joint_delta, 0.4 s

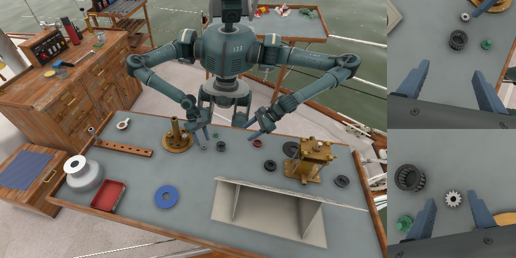R joints 97 33 -116 114 -114 43 41, 454 -37 944, 32 38 -87, 77 -64 0, 47. L joints 109 70 -120 123 -71 37 -31, 412 170 1013, 23 -63 -74, -94 -34 0, 65. Torso joints 438. Base. Camera 1048 118 1724, -63 -21 -75, -26 96 -5

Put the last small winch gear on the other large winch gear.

R489496499494489497505500 L501498500500498500503500 B500500500
